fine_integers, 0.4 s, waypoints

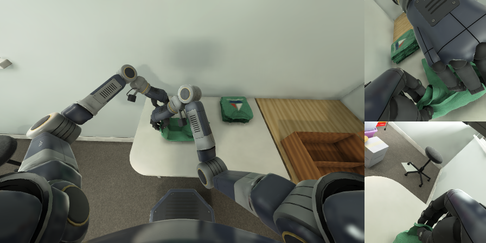R 429 105 922, 0 10 -100, -3 99 10, 2, tips 16 42 122, 21 58 125, 4 59 125, -13 54 122, -28 56 109. L 546 109 924, 0 -4 -100, -4 100 -4, 1, tips 16 -41 122, 21 -57 125, 4 -57 124, -13 -54 122, -28 -56 109. Base. Head 0 54. Camera 107 1 1420, 59 0 -81, 0 -100 0
42945,10472,92249,535,-31371,-1502,161,1583,4188,12198,2127,5783,12484,361,5914,12463,-1290,5447,12159,-2797,5607,10936,54615,10887,92371,-610,31385,-600,103,1556,-4098,12225,2144,-5698,12458,419,-5704,12397,-1280,-5387,12195,-2757,-5573,10919,0,0,0,-1,9430

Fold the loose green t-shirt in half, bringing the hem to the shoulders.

43116,5147,95010,590,-31358,-2022,0,1681,5455,11687,2064,4936,12163,394,5430,12268,-1281,5454,12132,-2790,5603,10937,54741,5491,95030,-592,31421,-113,0,1756,-5498,11725,2074,-4898,12173,432,-5381,12267,-1279,-5369,12192,-2751,-5570,10920,1,-1,0,-19,9428
